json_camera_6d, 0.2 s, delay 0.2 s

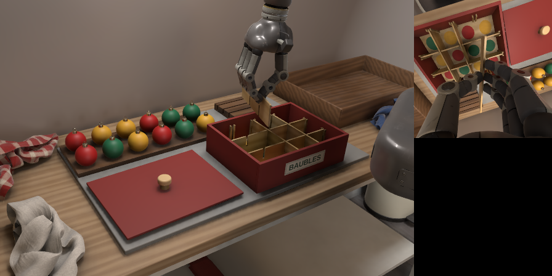R 130 -119 1099, -14 90 42, -96 -2 -28, 0, tips 0 -11 175, 30 10 178, 0 10 178, -30 10 178. Base. Camera 628, 3 -87 -49
{"arm": {"position": [0.130, -0.119, 1.099], "rotation": [0.242, 0.442, -0.864, -0.960, -0.022, -0.279], "gripper": 0.000, "thumb": [0.000, -0.011, 0.175], "index": [0.030, 0.010, 0.178], "middle": [0.000, 0.010, 0.178], "ring": [-0.030, 0.010, 0.178]}, "base": [0.000, 0.000, 0.000]}

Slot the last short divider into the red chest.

{"arm": {"position": [0.136, -0.088, 1.056], "rotation": [0.486, 0.389, -0.782, -0.867, 0.104, -0.487], "gripper": 0.000, "thumb": [0.000, 0.013, 0.161], "index": [0.030, -0.004, 0.171], "middle": [0.000, -0.005, 0.172], "ring": [-0.030, -0.005, 0.172]}, "base": [0.000, 0.000, 0.000]}
